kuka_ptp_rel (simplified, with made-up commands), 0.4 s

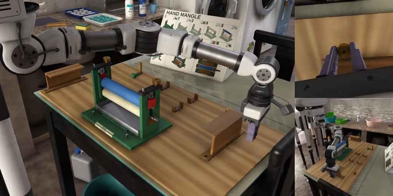R joints 9 87 98 62 89 81 10, 744 -415 63, 1 0 -100, -99 -17 -1, 24. Torso joints 660. Base. Camera 5 -724 609, 59 64 -49, 73 -68 0

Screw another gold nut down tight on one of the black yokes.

PTP_REL {A1 -10.52, A2 6.28, A3 -4.93, A4 20.40, A5 -3.22, A6 5.57, A7 -43.96}
GRIP(0.0)
SET_torso({t1 -1.4})
